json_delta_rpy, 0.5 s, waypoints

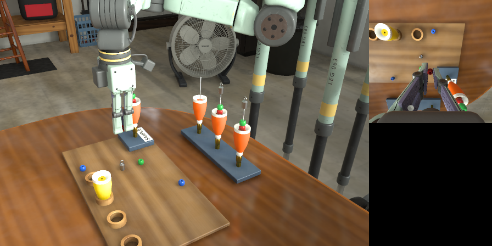R 712 -4 871, 1 0 -100, -10 -99 0, 12. Base. Camera 1004 630 1258, -52 -70 -49, -80 59 1

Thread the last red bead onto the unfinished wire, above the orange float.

{"arm": {"position": {"x": -84.3, "y": 17.3, "z": 63.1}, "rotation": {"roll": 0.0, "pitch": 0.3, "yaw": 0.0}, "grip": 0.08}, "base": {"forward": 0.1, "left": 0.0, "turn_left": 0.0}}
